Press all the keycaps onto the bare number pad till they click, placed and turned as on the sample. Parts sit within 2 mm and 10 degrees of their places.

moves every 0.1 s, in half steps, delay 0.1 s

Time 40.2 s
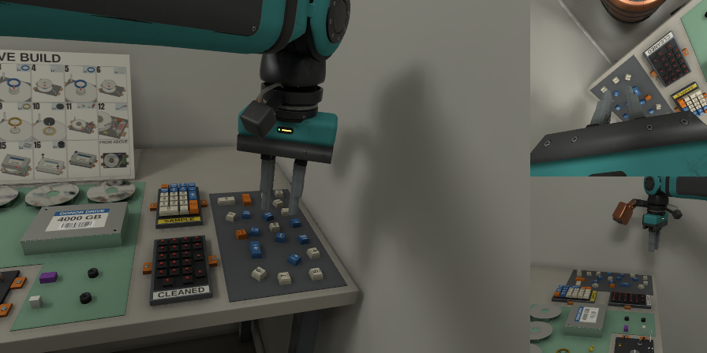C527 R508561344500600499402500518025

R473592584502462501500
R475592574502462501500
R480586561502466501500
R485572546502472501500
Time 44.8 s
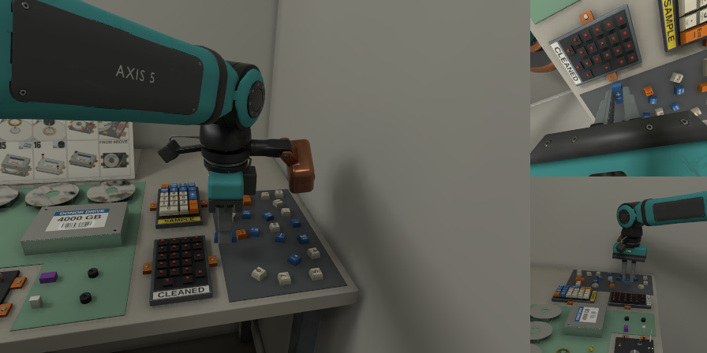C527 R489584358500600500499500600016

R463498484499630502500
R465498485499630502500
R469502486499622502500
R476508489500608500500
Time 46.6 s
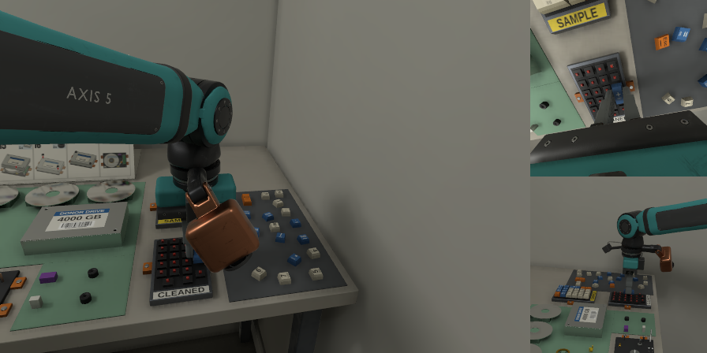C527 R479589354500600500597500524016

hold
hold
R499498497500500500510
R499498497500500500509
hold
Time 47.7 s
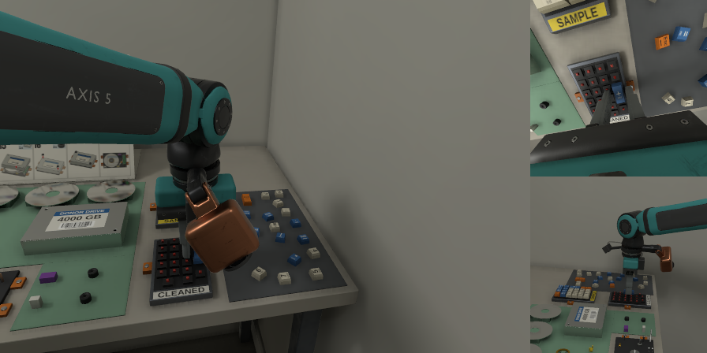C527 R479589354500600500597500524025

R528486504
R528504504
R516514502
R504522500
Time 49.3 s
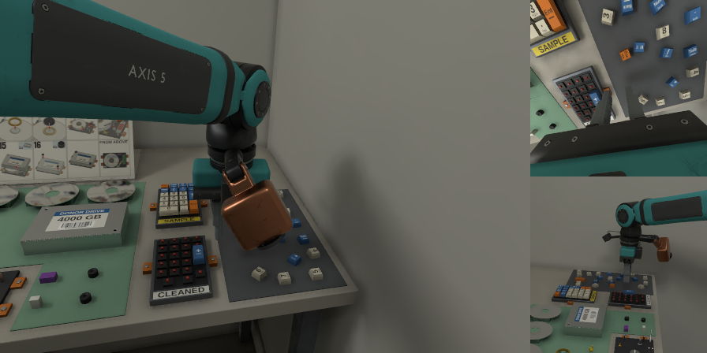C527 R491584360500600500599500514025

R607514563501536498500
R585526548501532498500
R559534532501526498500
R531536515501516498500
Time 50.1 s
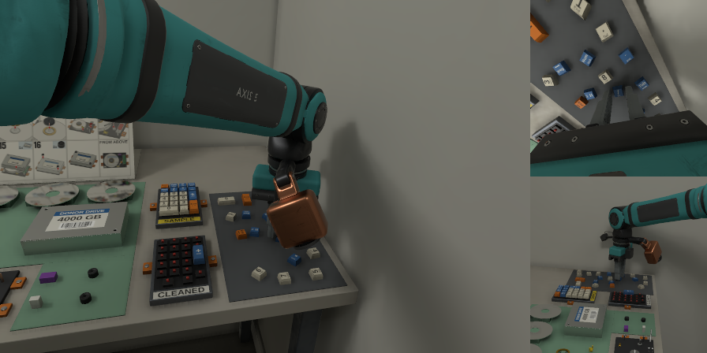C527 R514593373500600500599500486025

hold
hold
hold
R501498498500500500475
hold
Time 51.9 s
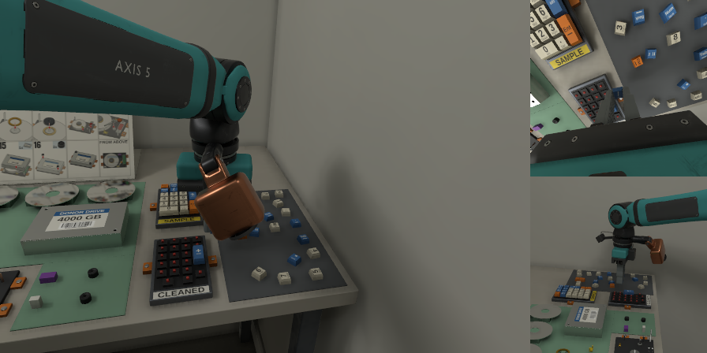C527 R482584363501600500599499510016

R419510472499478502500
R449518481500484500500
R476524491
R491524495500496500500
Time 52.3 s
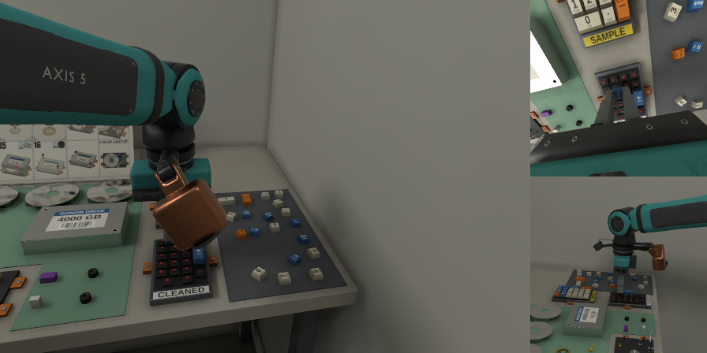C527 R469586359500600500597500523016

R499520497
R501512498
hold
hold
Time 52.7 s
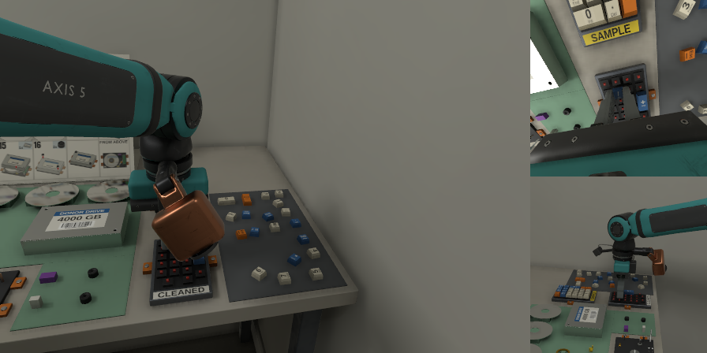C527 R468589359500600500597500524016

hold
R499500497500500500510
R499500497500500500509
hold
hold
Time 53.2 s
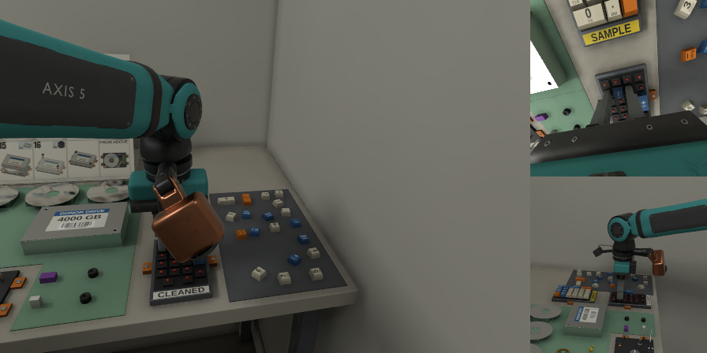C527 R468590359500600500597500524025

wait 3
R501484498
R503472499
R516474504
R529486508
R527504508
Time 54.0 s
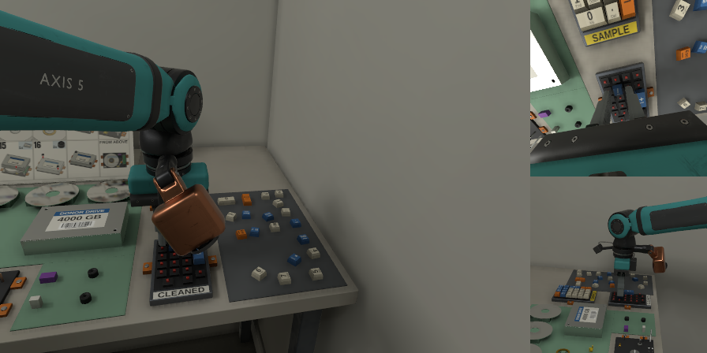C527 R469587359500600500597500524025

R516514504
R503522499
R501524498
hold
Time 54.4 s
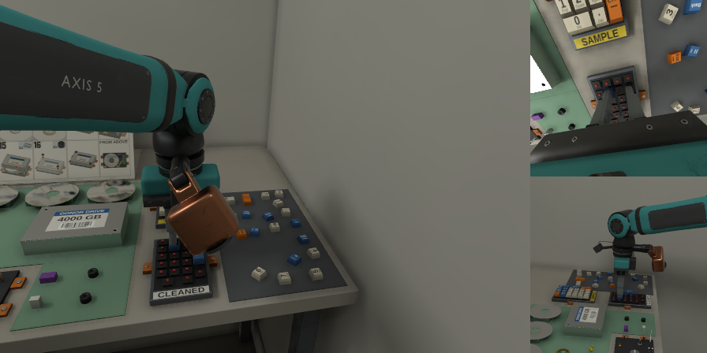C527 R472588360500600500597500524025

R501522498
hold
hold
R499500497
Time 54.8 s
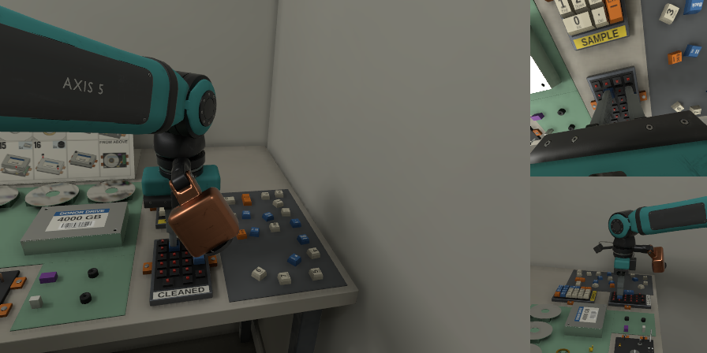C527 R472588360499600500597501524025

R503482499501494498500
R514472507501464498500
R530466517501430498500
R549476529501400498500
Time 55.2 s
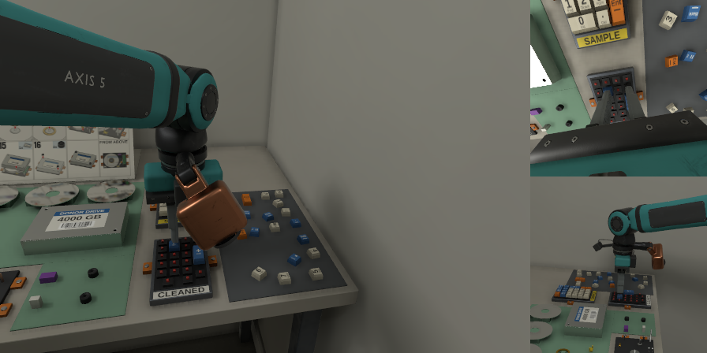C527 R474586361500600500594500535025

R561488537501384498500
R567494539501378498500
R568498540501376498500
R565504539501376498500
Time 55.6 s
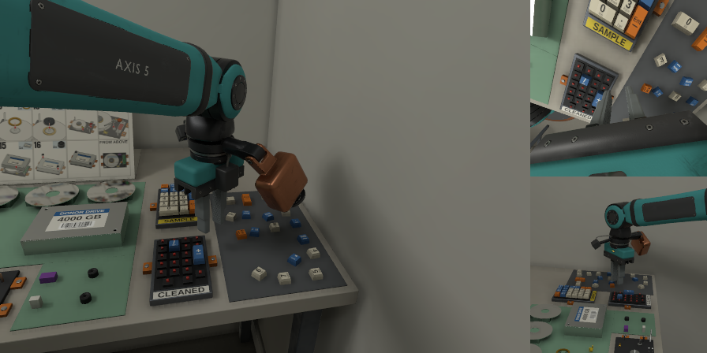C527 R484584367500600500551500586025

R560516535500378500500
R545526527502392501500
R534534519502412501500
R518536509503444499500
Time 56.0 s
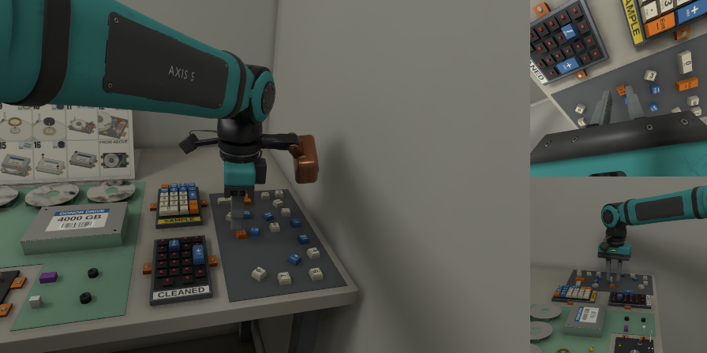C527 R494587373499600499484500599025

R508534503
R503526499
R499516497
R501508498
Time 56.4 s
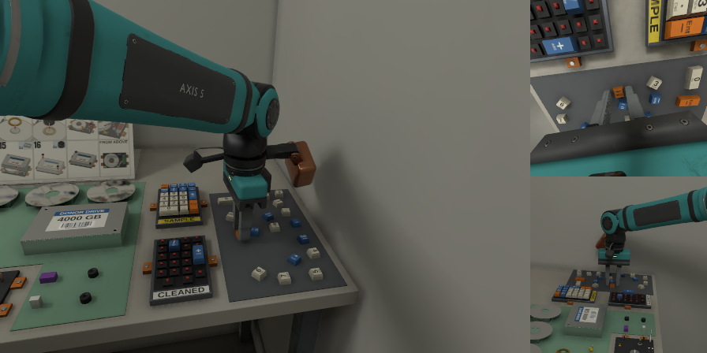C527 R495593374500600500466500594025

hold
hold
hold
R499498497500500500475
hold
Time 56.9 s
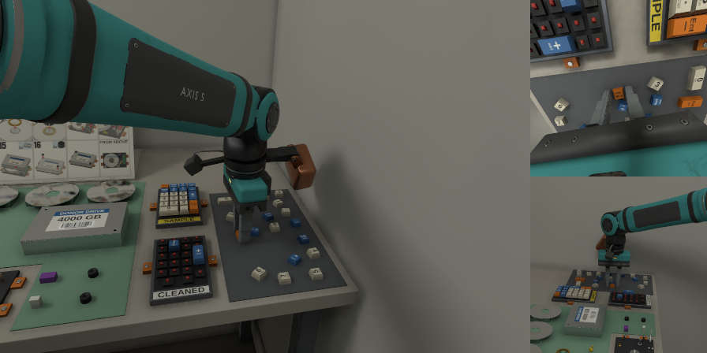C527 R496594374500600500466500594025

hold
hold
R498494499
R498480499
R495464496500494500500
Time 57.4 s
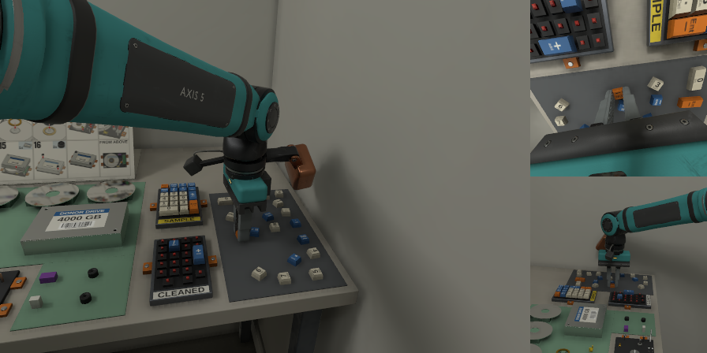C527 R495594374500600500466500594016

R471446487500460500500
R439440475500420500500
R402454464500386500500
R382476457500370500500
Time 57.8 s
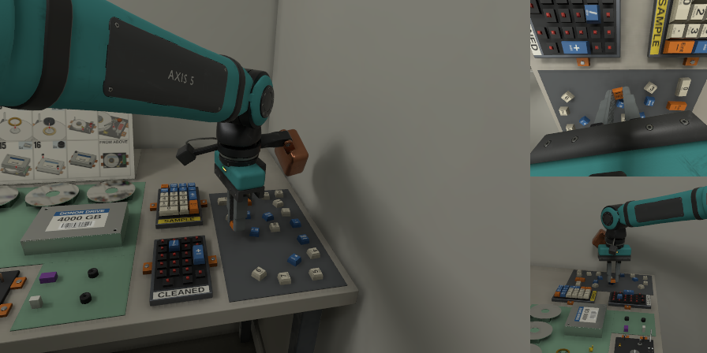C527 R491587373500600500448500586016

R376492454500362500500
R382500455499362502500
R409506464499378502500
R435516474499400502500
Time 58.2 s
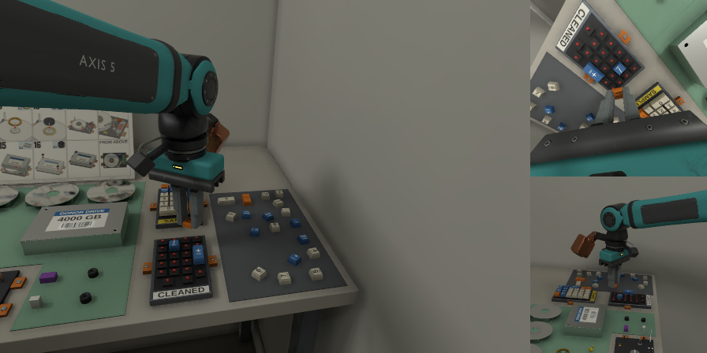C527 R471584365501600500402501522016

R465522485499438502500
R486526493499470502500
R497522497
R501518498
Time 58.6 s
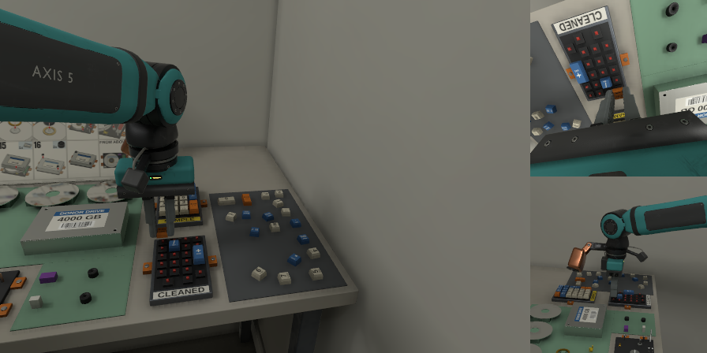C527 R463586362501600500403501478016

hold
hold
hold
R499498497
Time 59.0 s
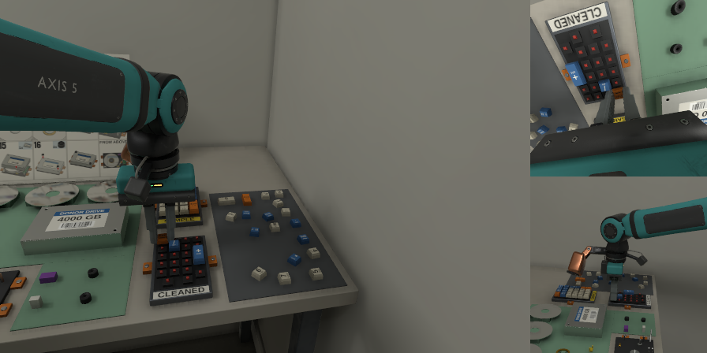C527 R463590362500600500403500476016

hold
R499498497500500500510
R501498498500500500509
hold
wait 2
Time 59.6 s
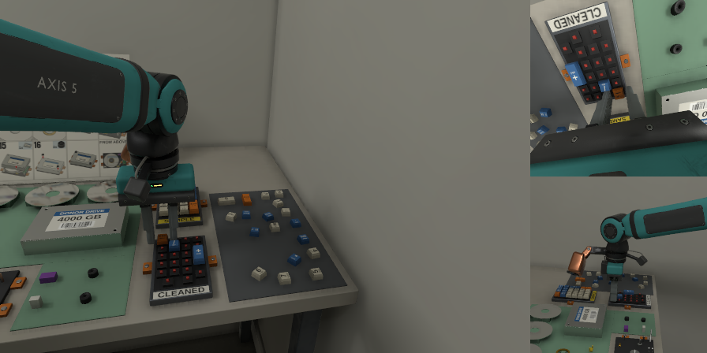C527 R463590362500600500403500476025

hold
R499484497
R501472498
R514474503
R530486507
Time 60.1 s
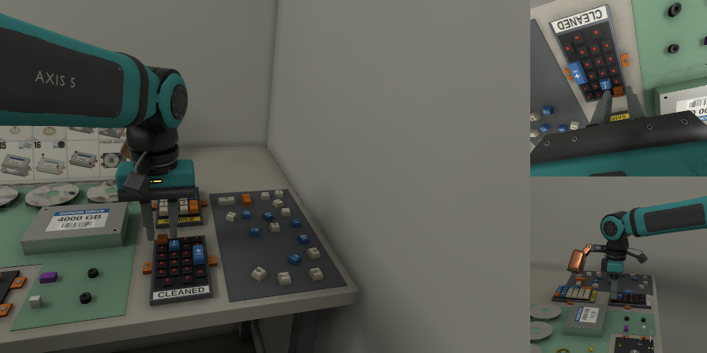C527 R463588362500600500403500476025

R528504506
R516516502
R504524500
R501526498
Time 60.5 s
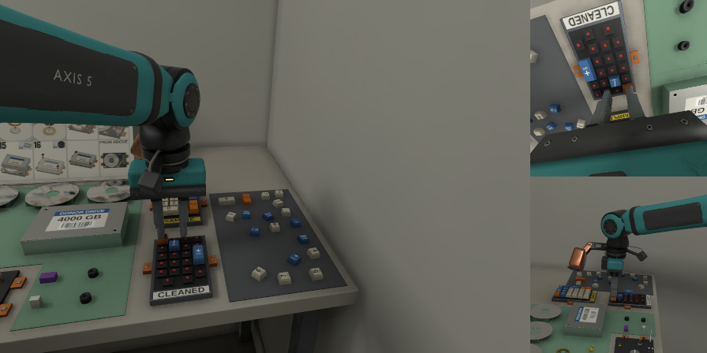C527 R467588363500600500403500476025

R501522498
R499520497
R499502497
R499484497
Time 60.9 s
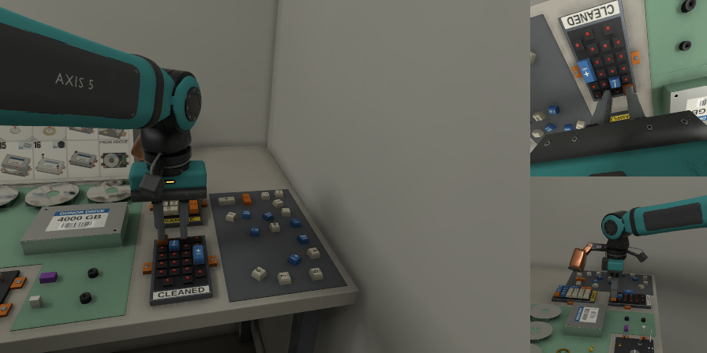C527 R467588363499600500403499476025

R501480498501500498500
R499480497
hold
hold
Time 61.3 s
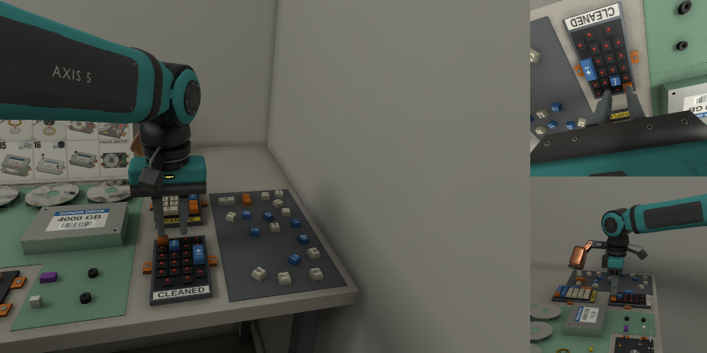C527 R467586363500600500403500476025

hold
R531490492500500500506
R566482484
R604482477500498500500
R628490470
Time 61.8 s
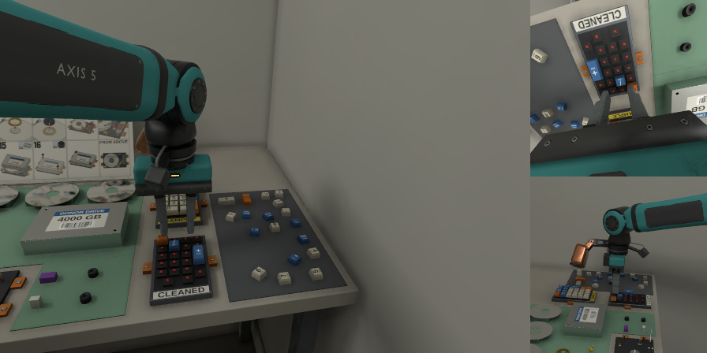C527 R471585363500600500403500476031

R640496468
R645498466501498498500
R645496466501498498500
R643500465
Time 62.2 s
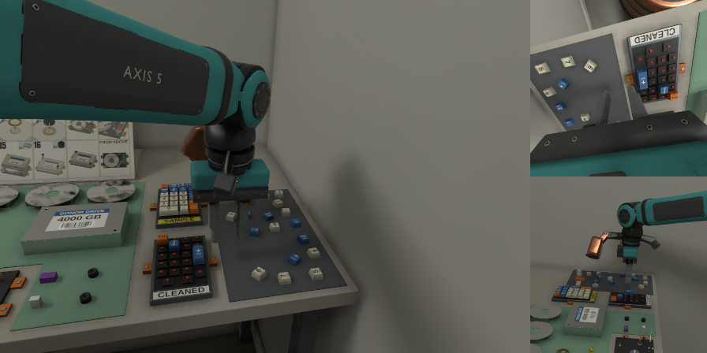C527 R494584358499600500403499475031

R638506467
R626514470499498497500
R598526476
R568534482
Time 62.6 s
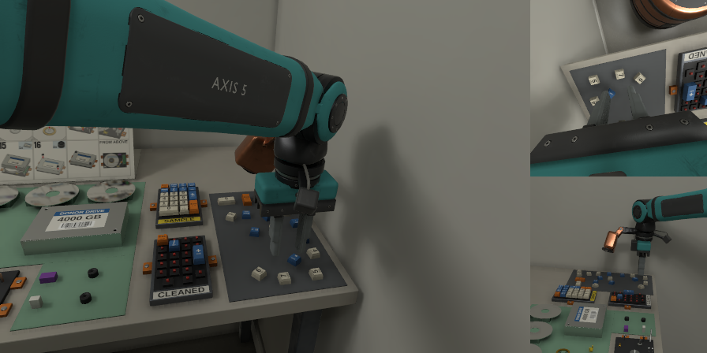C527 R515584353499600500403499474031

R536538490
R515536495
R503526499
R500518500
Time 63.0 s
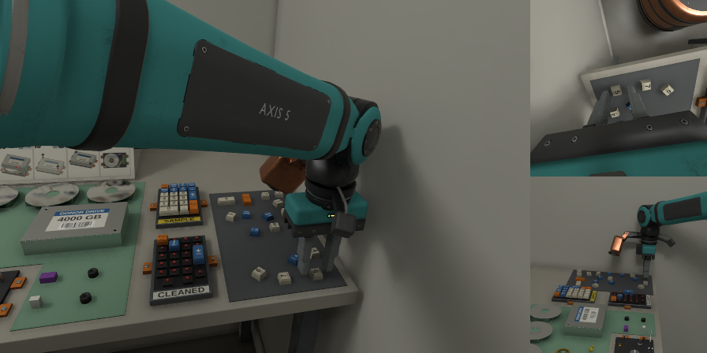C527 R526591350500600500404500474031

hold
hold
hold
R499498497
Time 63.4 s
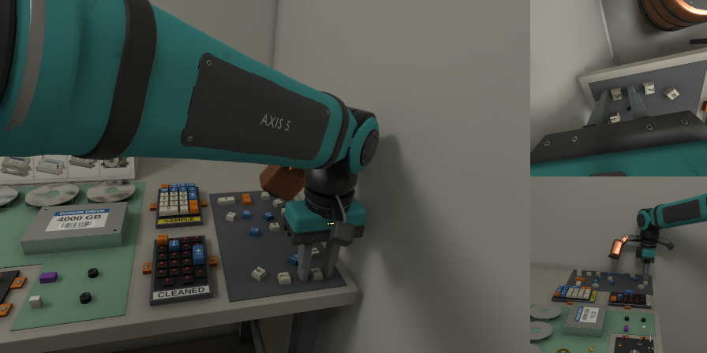C527 R526594350500600500404500474031

hold
R499498497500498500469
hold
hold
hold
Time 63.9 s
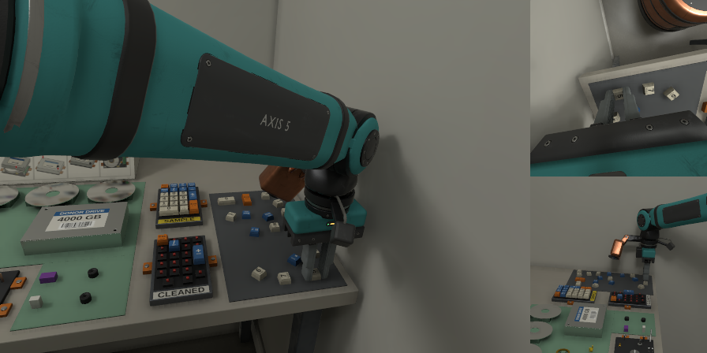C527 R526594350500600500404500473017

R498494499
R498480499
R492464499500506500500
R462448499502534501500
R424442498502568501500
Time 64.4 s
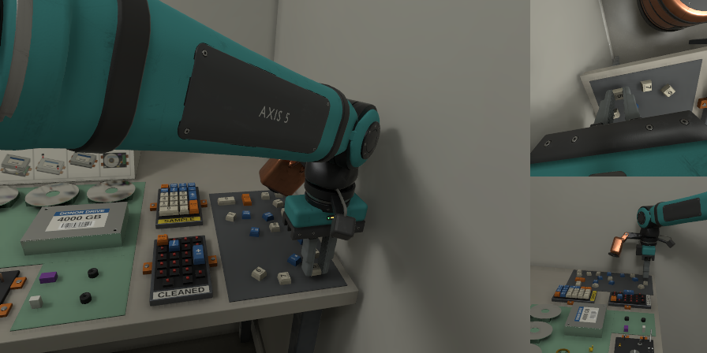C527 R526590350500600500403500475017

R384454496500592500500
R358474497500602500500
R350492496500606500500
R348498497502606501500
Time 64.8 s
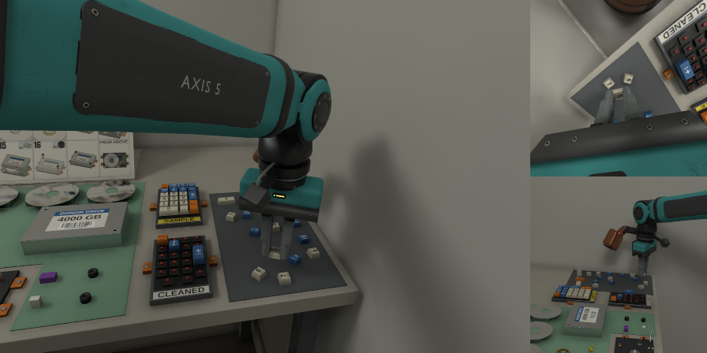C527 R506584350500600500404500528017

R355498496502606501500
R358498497501606503500
R374500496501604503500
R401508498499594502500
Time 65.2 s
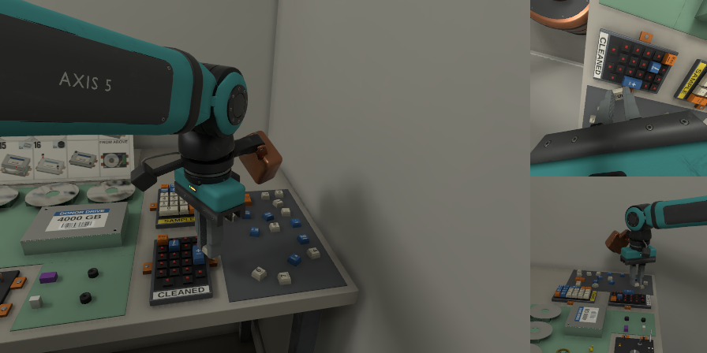C527 R481584350501600500439500579017

R435518497499574502500
R467524498499544502500
R488524498
R496520499
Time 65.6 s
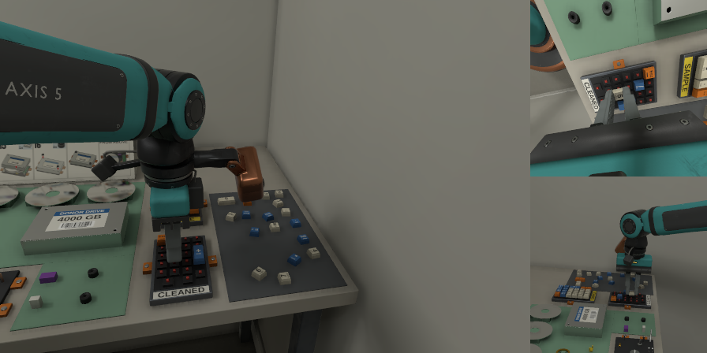C527 R471587350500600500475500597017

R499514497
hold
hold
hold
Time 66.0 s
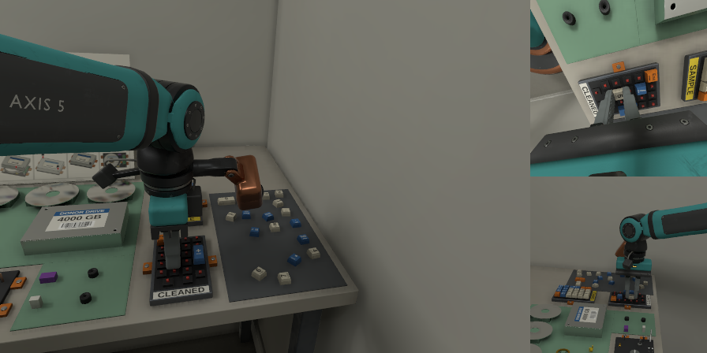C527 R470590349500600500476500597017

R500498500500500500510
R500498500500500500508
hold
hold
hold
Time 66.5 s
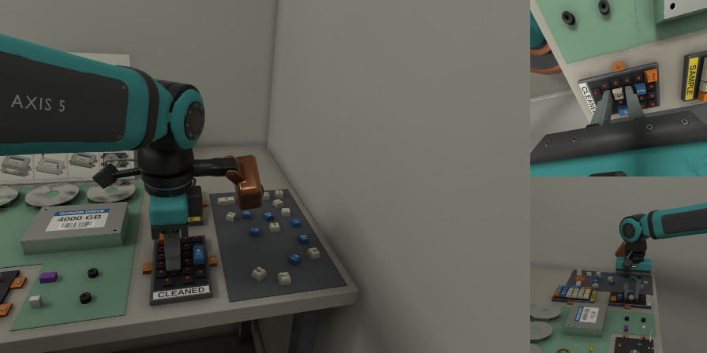C527 R470590350500600500476500597025

hold
R499484497
R500472494
R505474481
R507488469
R507504470
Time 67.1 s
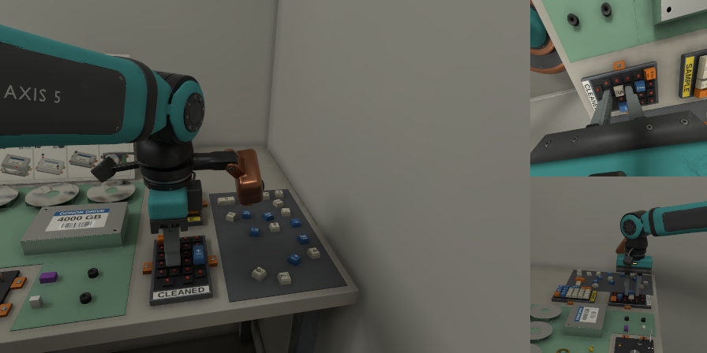C527 R470587349500600500476500597025

R502514482
R502522494
R501524498
R501522498
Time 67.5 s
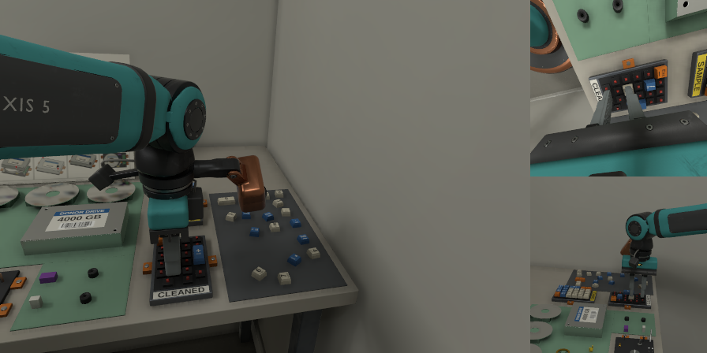C527 R471588345500600500476500597024

hold
hold
R501500498
R504482501498494499500
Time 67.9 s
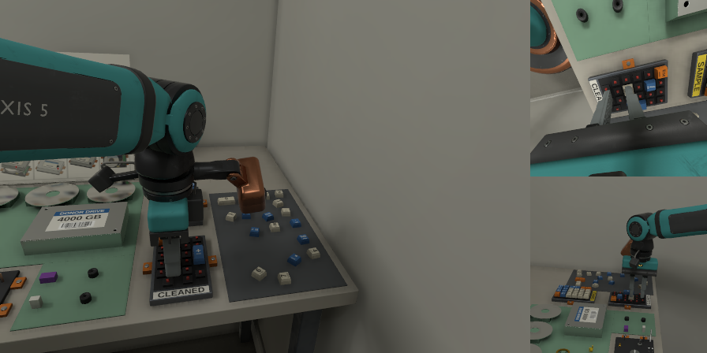C527 R471588345499600501476499597025

R526472522498466499500
R553466547499434497500
R583476575499406497500
R604488594501392498500
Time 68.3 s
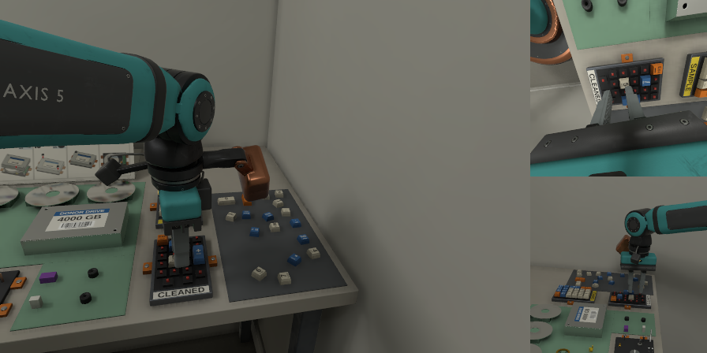C527 R474586347499600501466499594025

R617496605500386500500
R618500607500384500500
R614506602500382500500
R605514592503384499500
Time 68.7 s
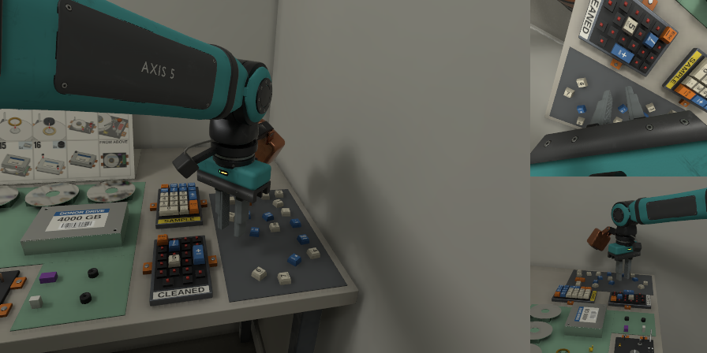C527 R494584366500600500412500548025

R583526571503398499500
R557534549503418499500
R529536526500448500500
R511534510
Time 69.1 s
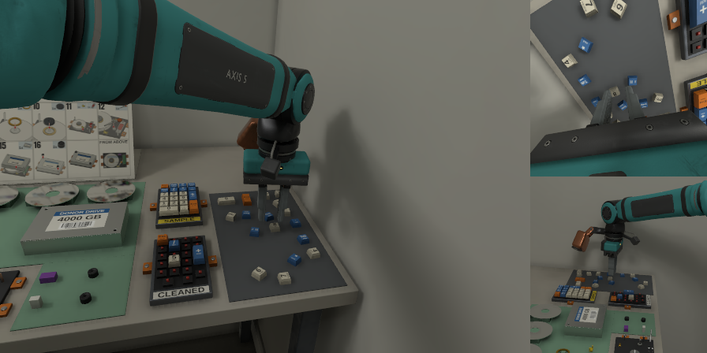C527 R510588380500600500401500487025

R504526501
R501518498
R499508497
hold
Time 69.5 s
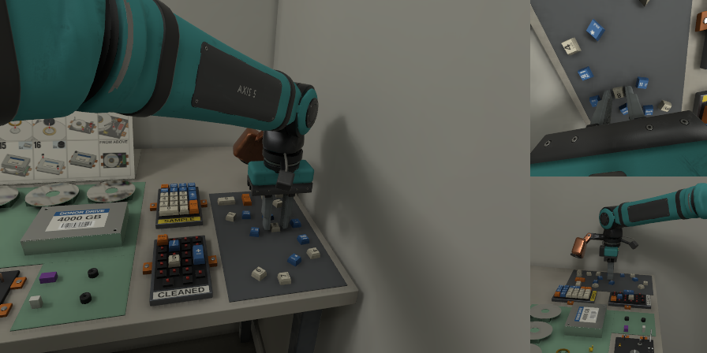C527 R511593381500600500403500476025

hold
hold
R499496497500500500476
hold
hold
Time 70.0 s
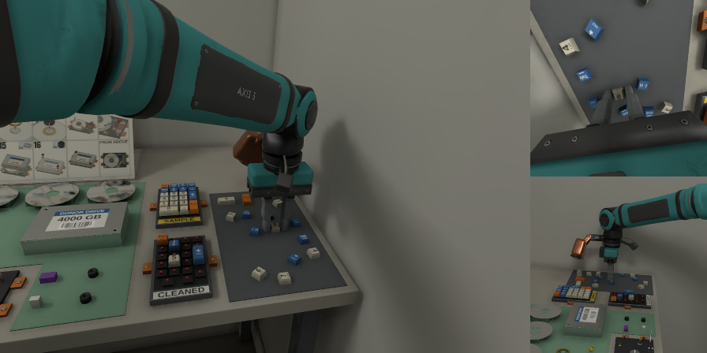C527 R511594381500600500403500476021

R501498498
R501496498
R501482498
R495464496
R471446481
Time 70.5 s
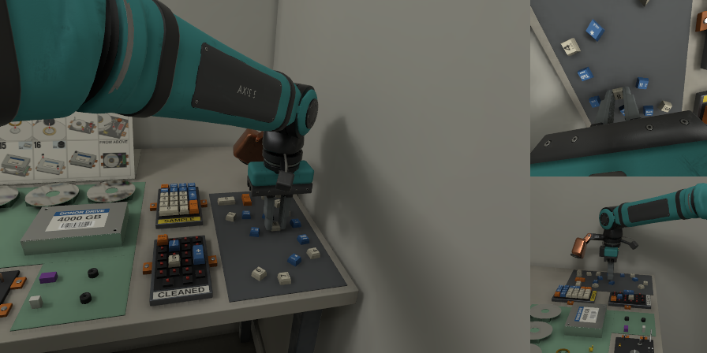C527 R511593381500600500403500476016

R442440462
R409454439
R389474425
R377492418
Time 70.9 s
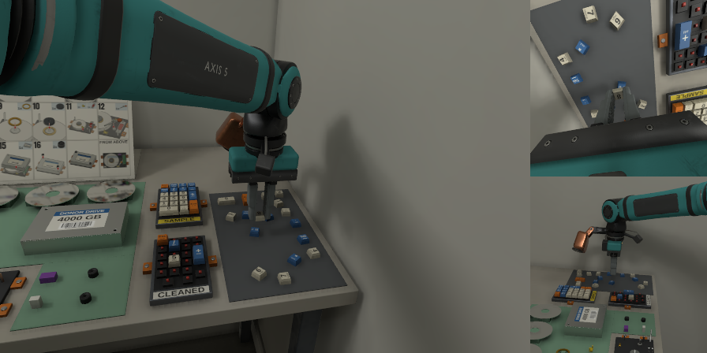C527 R501584375500600500403500476016

R375498418
R380498420
R391500426
R413506440
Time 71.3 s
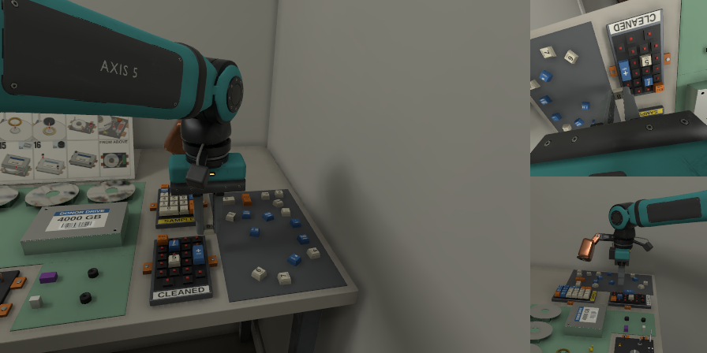C527 R480584361500600500403500476016

R439514458
R468522478
R486526491
R495522496
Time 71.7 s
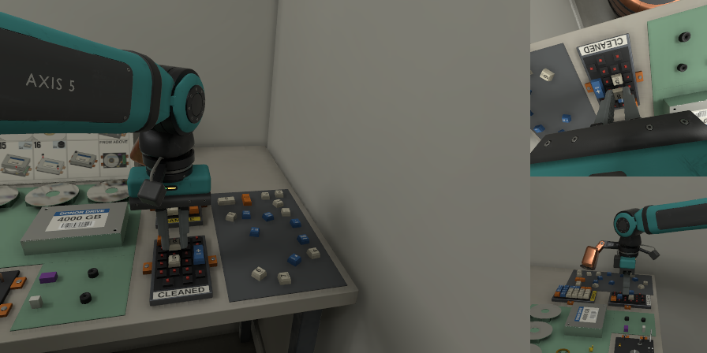C527 R470587354500600500403500476016

R499516497
hold
R501502498
hold
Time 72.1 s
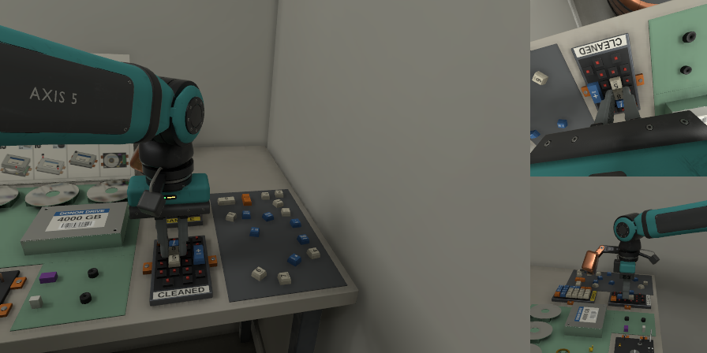C527 R469590354500600500403500476016

hold
R499498497501500498510
R499498497501500498509
hold
hold
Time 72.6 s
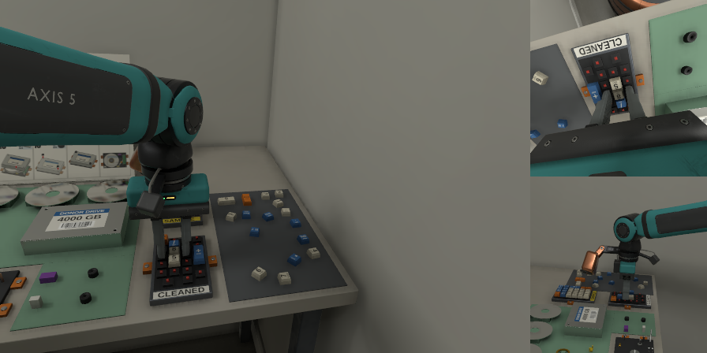C527 R469590354500600500403500476025

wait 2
R501484498
R496472499
R482474496
R469486493
